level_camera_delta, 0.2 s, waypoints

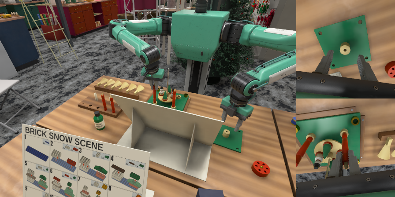R 23 470 774, 10 97 24, -94 1 35, 14. L 351 527 536, 0 100 0, 60 0 -80, 54. Base. Camera 606, -2 57 82, 100 3 0

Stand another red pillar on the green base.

R500506500500500500486 L500500500 B500500500
